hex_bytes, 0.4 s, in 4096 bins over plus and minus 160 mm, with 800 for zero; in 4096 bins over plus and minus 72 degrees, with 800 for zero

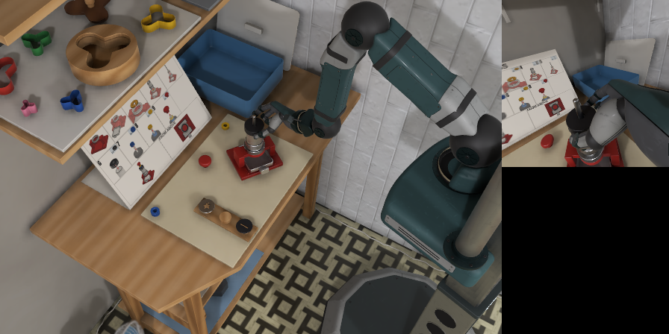R 2 1258 1068, -79 61 -10, -13 0 99, 34, tips 12 15 124, 16 83 126, 6 45 63. Base. Camera 1426, -1 81 59, 100 1 0

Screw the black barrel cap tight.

8008008008008008008D68127B48057F784B8008007EA8617FF800802
